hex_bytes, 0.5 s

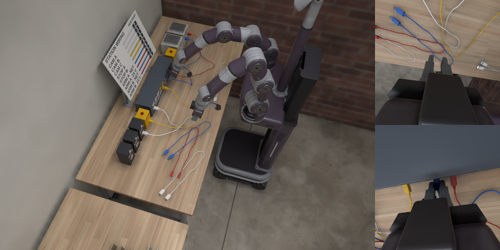R -101 1492 1272, -33 94 10, 30 0 95, 15. L 43 1371 900, -20 98 6, 28 0 96, 21. Base. Camera 1551, 0 85 53, 100 0 0

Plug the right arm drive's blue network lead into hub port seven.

88C7F882D8098367F8FFF7F18007F7800800800C77800800800
